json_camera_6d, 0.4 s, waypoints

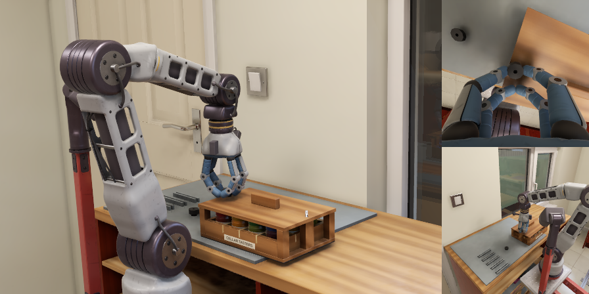R 9 108 1750, 5 97 22, 90 5 -44, 21, tips 18 -18 147, 18 19 147, -18 6 143, -18 -7 143. Base. Camera 601, -5 -97 -22
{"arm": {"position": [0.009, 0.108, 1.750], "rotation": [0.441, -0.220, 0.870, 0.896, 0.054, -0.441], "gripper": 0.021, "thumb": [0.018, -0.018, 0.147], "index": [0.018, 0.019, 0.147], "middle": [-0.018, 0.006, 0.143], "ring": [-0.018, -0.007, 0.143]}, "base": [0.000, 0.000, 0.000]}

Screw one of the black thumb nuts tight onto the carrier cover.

{"arm": {"position": [0.000, 0.105, 1.764], "rotation": [0.979, -0.091, 0.184, 0.199, 0.212, -0.957], "gripper": 0.006, "thumb": [0.018, -0.007, 0.143], "index": [0.018, 0.004, 0.142], "middle": [-0.018, 0.004, 0.142], "ring": [-0.018, -0.005, 0.142]}, "base": [0.000, 0.000, 0.000]}
